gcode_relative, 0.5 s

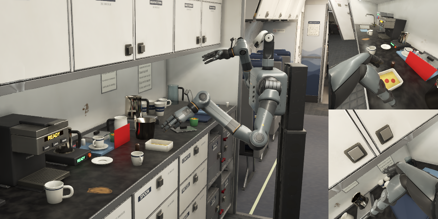R 371 -298 412, 81 43 -40, 46 -89 -2, 96, tips 17 -13 122, 29 106 124, 6 107 125, -18 107 121. L 603 336 125, 58 -33 -75, -45 -89 4, 96, tips 17 13 122, 29 -106 123, 6 -107 125, -13 -40 67. Base. Camera 536 2420 664, 5 -98 -21, -100 -5 0

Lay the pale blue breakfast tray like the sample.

T2 G91 G1 X10.4 Y24.7 Z-29.1 A4.5 B4.0 C8.0 S96.0
